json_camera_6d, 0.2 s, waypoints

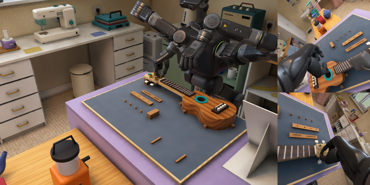R 117 -94 1332, 1 86 50, -100 6 -8, 2, tips 14 34 124, 17 57 126, 7 45 64, -10 41 57, -21 41 52. L 220 -97 1112, 0 86 51, 77 -33 55, 10, tips 17 -29 106, 17 -65 108, 6 -43 74, -10 -40 66, -21 -39 59. Base. Camera 686, -1 -86 -51
{"right": {"position": [0.117, -0.094, 1.332], "rotation": [0.099, 0.500, -0.860, -0.995, 0.058, -0.081], "gripper": 0.002, "thumb": [0.014, 0.034, 0.124], "index": [0.017, 0.057, 0.126], "middle": [0.007, 0.045, 0.064], "ring": [-0.010, 0.041, 0.057], "little": [-0.021, 0.041, 0.052]}, "left": {"position": [0.220, -0.097, 1.112], "rotation": [-0.644, -0.388, 0.660, 0.765, -0.331, 0.553], "gripper": 0.010, "thumb": [0.017, -0.029, 0.106], "index": [0.017, -0.065, 0.108], "middle": [0.006, -0.043, 0.074], "ring": [-0.010, -0.040, 0.066], "little": [-0.021, -0.039, 0.059]}, "base": [0.000, 0.000, 0.000]}

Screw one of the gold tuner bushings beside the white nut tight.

{"right": {"position": [0.117, -0.094, 1.332], "rotation": [-0.452, 0.452, -0.769, -0.892, -0.223, 0.393], "gripper": 0.000, "thumb": [0.017, 0.050, 0.120], "index": [0.019, 0.043, 0.120], "middle": [0.007, 0.045, 0.062], "ring": [-0.010, 0.042, 0.056], "little": [-0.021, 0.042, 0.051]}, "left": {"position": [0.220, -0.097, 1.112], "rotation": [-0.644, -0.388, 0.660, 0.765, -0.331, 0.552], "gripper": 0.010, "thumb": [0.017, -0.029, 0.106], "index": [0.017, -0.065, 0.108], "middle": [0.006, -0.044, 0.074], "ring": [-0.010, -0.040, 0.066], "little": [-0.022, -0.039, 0.059]}, "base": [0.000, 0.000, 0.000]}
